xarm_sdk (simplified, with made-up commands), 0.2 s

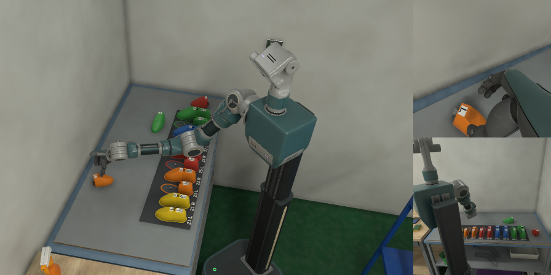R 550 -534 111, 31 -5 -95, -17 -99 0, 56, tips 15 11 125, 23 82 126, 6 82 125, -10 40 66, -22 39 59. Base. Camera 965 727 1519, -47 -57 -68, -81 59 7
arm.set_servo_cartesian([549.9, -533.9, 111.2, -179.9, -18.1, -9.8])
arm.set_gripper_position(495)
arm.move_thumb(15.1, 11.3, 124.6)
arm.move_index(23.3, 82.4, 125.8)
arm.move_middle(6.5, 82.1, 125.2)
arm.move_ring(-9.7, 40.3, 66.2)
arm.move_little(-21.6, 39.4, 59.4)
base.move(0.0, 0.0, 0.0)

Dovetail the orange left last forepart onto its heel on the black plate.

arm.set_servo_cartesian([550.5, -532.1, 111.8, -180.0, -18.0, -9.8])
arm.set_gripper_position(496)
arm.move_index(23.2, 82.6, 125.8)
arm.move_middle(6.5, 82.2, 125.2)
arm.move_ring(-9.8, 40.3, 66.3)
arm.move_little(-21.8, 39.7, 59.4)
base.move(-0.5, -1.4, 0.0)
